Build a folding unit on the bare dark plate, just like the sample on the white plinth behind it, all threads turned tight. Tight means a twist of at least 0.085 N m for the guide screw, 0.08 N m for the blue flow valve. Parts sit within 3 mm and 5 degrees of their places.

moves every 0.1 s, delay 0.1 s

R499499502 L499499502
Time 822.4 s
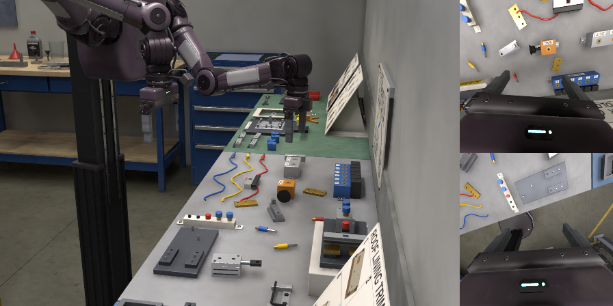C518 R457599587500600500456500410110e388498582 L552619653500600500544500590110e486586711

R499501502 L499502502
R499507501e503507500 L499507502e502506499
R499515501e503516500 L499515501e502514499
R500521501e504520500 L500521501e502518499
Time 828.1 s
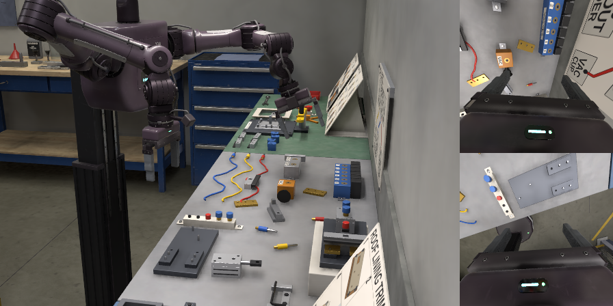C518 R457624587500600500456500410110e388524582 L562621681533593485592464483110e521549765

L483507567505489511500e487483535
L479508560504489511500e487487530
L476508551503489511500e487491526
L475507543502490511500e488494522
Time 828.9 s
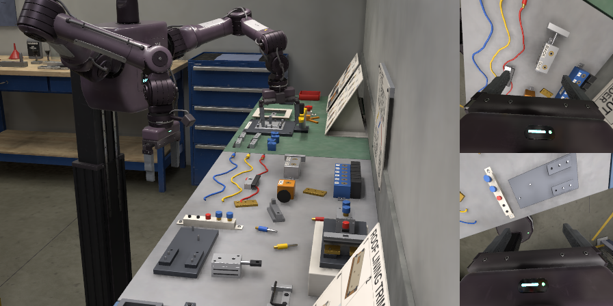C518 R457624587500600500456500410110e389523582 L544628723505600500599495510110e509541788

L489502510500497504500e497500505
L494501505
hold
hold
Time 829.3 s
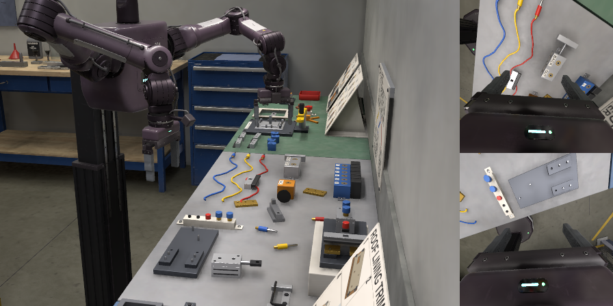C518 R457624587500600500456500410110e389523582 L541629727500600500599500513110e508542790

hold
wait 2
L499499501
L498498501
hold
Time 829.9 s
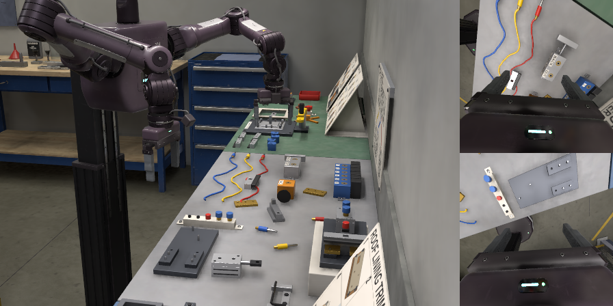C518 R457624587500600500456500410110e389523582 L541629727500600500599500513110e508542790

hold
hold
B501499500
B503493500
B506484500
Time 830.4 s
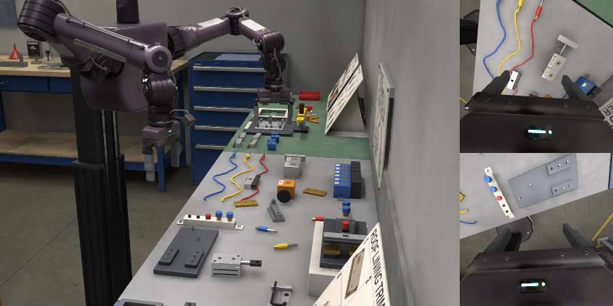C518 R457624587500600500456500410110e389523581 L541629726500600500599500513110e508542789

B510475500
B515467500
B518459500
B520452500
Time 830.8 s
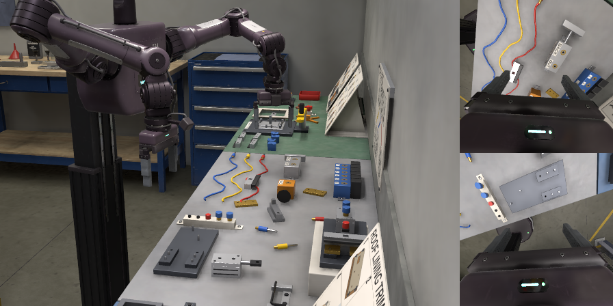C518 R456624571500600500456500410110e388523566 L540628710500600500599500513110e508541774

B523446500
B525443500
B525440500
B526438500
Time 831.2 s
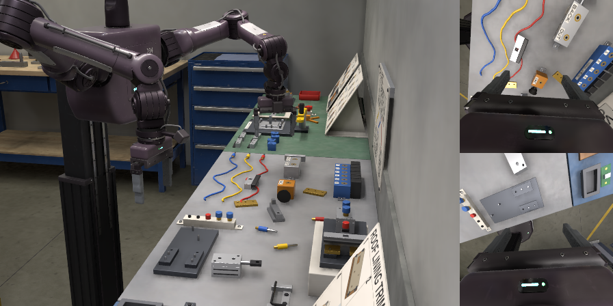C518 R455624548500600500456500410110e387523546 L539628687500600500599500513110e507542754

B526438500
B526440500
B524443500
B523447500
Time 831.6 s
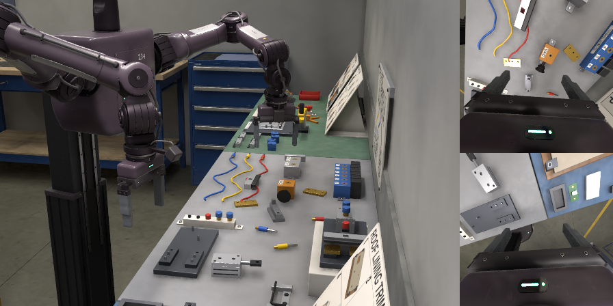C518 R453624514500600501456500410110e385523510 L537628654500600500599500513110e505542718

B521451500
B518458500
B514466500
B511474500
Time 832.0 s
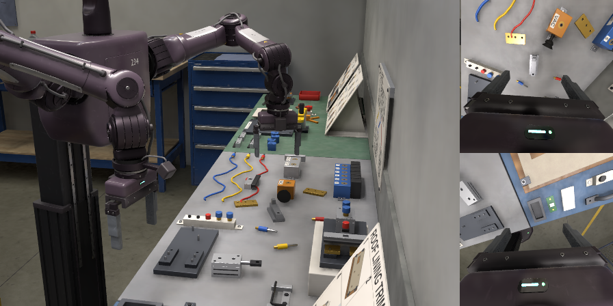C518 R452624494500600501456501410110e384523489 L536628633500600500599500513110e504542698

B508482500
B504492500
hold
hold
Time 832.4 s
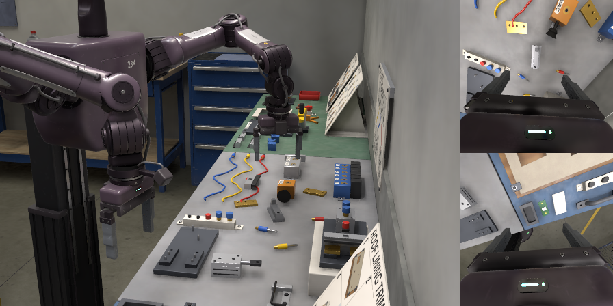C518 R452624489500600501456500410110e384523484 L536628628500600500599500513110e503542693

hold
hold
hold
L499504498
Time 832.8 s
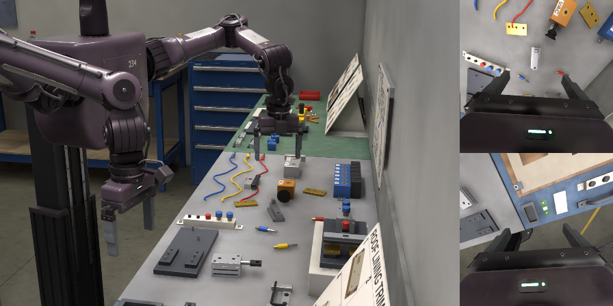C518 R452624490500600500456500410110e384523484 L536628629500600500599500513110e504542693

L498510499
L498520500
L498530499500500500460
L498535498500500500460
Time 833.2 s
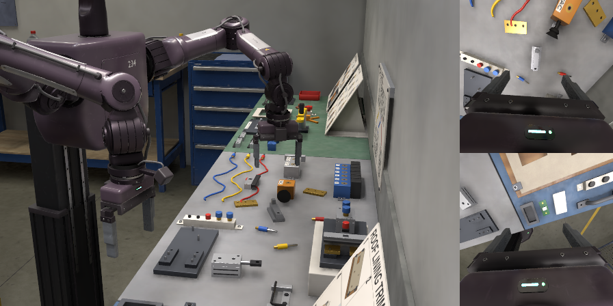C518 R452624489500600500456500410110e384523484 L536635628500600500599500513110e505543692

L498535498500500500460
L498533499e507510492
L498529500499500500460e506509492
L499525500499500499460e505511493
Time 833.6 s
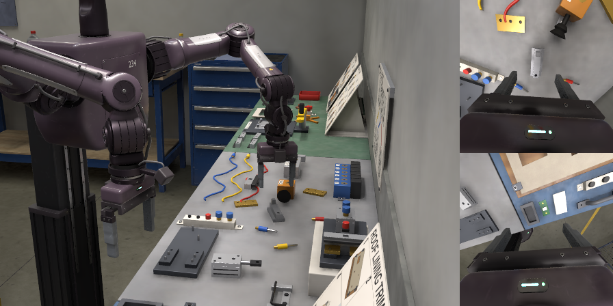C518 R452624489500600500456500410110e384523484 L535652627499600500599501513065e508549687

L499522500500500499468e504515496
L499516500
L499509500
L499504501
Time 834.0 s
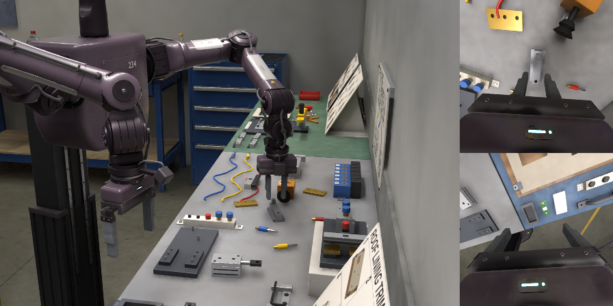C518 R452624489500600500456500410110e384524484 L535660627500600500599500513033e510554686

hold
hold
hold
L499502501
L500506502499500500500
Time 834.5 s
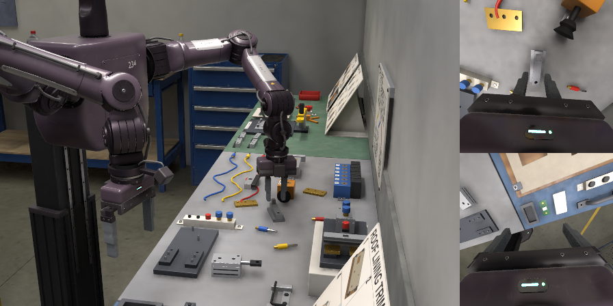C518 R452624489500600500456500410110e384524484 L535660627500600500599500513033e510554686

L500511503
L500515503e502513498
L499516502e503515497
L499515502
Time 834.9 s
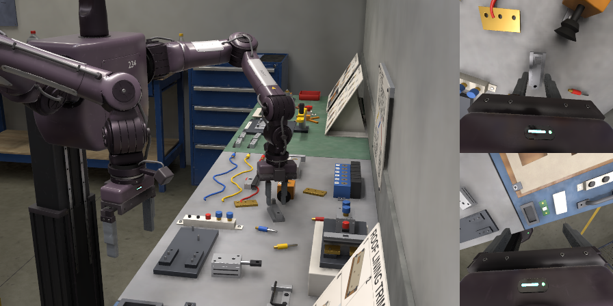C518 R452624489500600500456500410110e384523484 L535666628500600500599500513033e510558686

L499510500
L499506500
hold
hold
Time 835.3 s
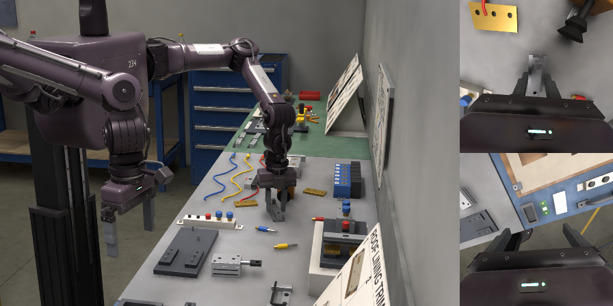C518 R452624489500600500456500410110e384523484 L535670628500600500599500513033e510560685

L499499500500500500466
hold
hold
hold
hold
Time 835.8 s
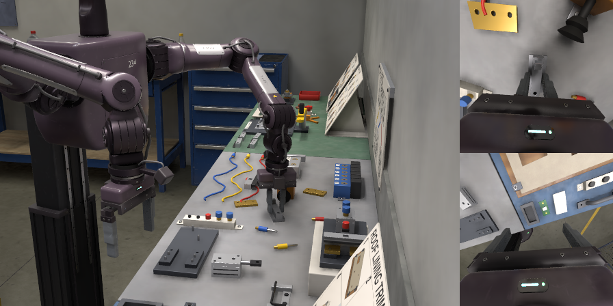C518 R452624489500600500456500410110e384523484 L535670628500600500599500513019e510560685

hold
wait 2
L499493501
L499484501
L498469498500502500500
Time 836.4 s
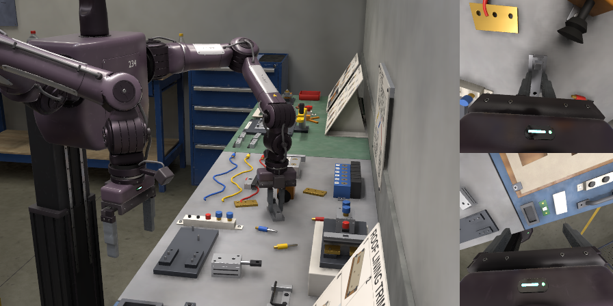C518 R452624489500600500456500410110e384523484 L535667628500600500599500513019e510559686

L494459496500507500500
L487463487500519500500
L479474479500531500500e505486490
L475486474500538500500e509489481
